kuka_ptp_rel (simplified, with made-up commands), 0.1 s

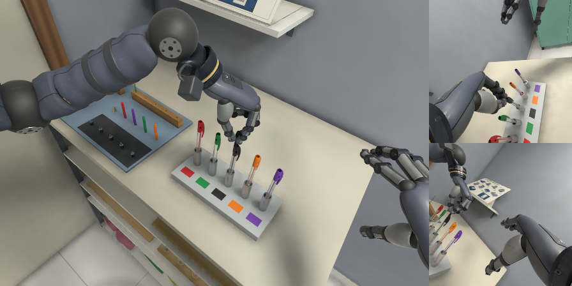R joints 27 78 -49 110 22 15 48, 537 -258 240, 55 48 -68, 51 45 73, 96, tips 15 -12 123, 21 106 124, 4 106 125, -13 107 122, -28 104 102. L joints 44 14 -42 101 41 -81 8, 542 -17 196, 1 -7 -100, -70 71 -6, 0, tips 15 -40 124, 23 -52 125, 6 -56 125, -10 -41 64, -22 -39 58. Torso joints 817. Base. Camera 214 -182 553, 58 38 -72, 61 -79 8

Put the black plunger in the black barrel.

L: PTP_REL {A1 0.10, A2 0.00, A3 0.05, A4 0.03, A5 0.08, A6 -0.12, A7 0.03}
